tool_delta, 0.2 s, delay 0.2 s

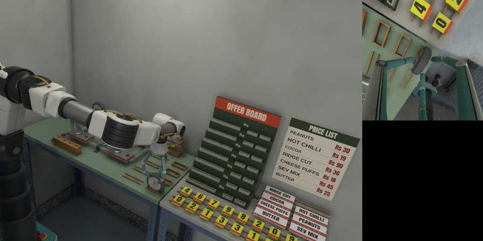R -3 896 1149, 0 100 0, -48 0 -88, 55, tips 0 -34 200, 30 17 200, -29 17 199. Base. Camera 981, 6 45 89, 99 -13 0

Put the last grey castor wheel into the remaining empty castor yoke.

R500500505500500500496t500503500i497498500m502499500 B500500500
